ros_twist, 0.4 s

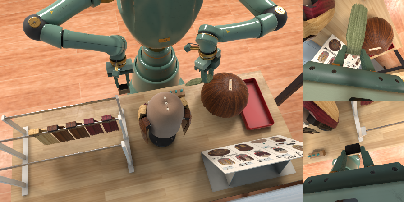R 357 -242 235, 31 0 -95, 0 -100 0, 37. L 441 115 320, 25 13 -96, -57 82 -4, 37. Base. Camera 920 -231 1205, -42 9 -90, 20 98 0

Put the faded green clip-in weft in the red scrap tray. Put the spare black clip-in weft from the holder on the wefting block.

right_twist: {linear: {x: 0.057, y: 0.179, z: -0.016}, angular: {x: 0.00, y: -0.27, z: 0.00}}
right_gripper: {position: 0.027}
left_twist: {linear: {x: 0.029, y: 0.141, z: 0.016}, angular: {x: -0.29, y: 0.26, z: 0.59}}
left_gripper: {position: 0.000}
cmd_vel: {linear: {x: 0.000, y: 0.000}, angular: {z: 0.000}}
